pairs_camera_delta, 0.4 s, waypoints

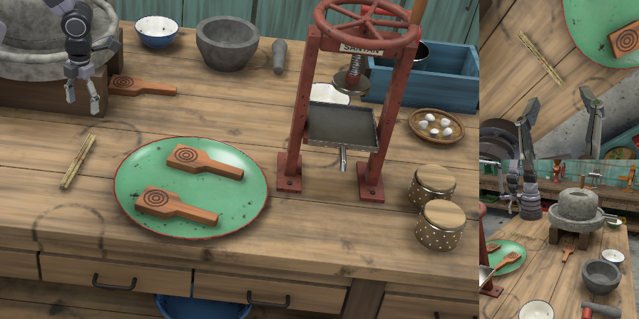R -340 -123 1478, -9 77 63, 84 40 -37, 56. Camera 1078, 9 -77 -63

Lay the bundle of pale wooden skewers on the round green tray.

position x=-21 y=+78 z=+67 rotation rx=+2.2 ry=-17.7 rz=-14.0
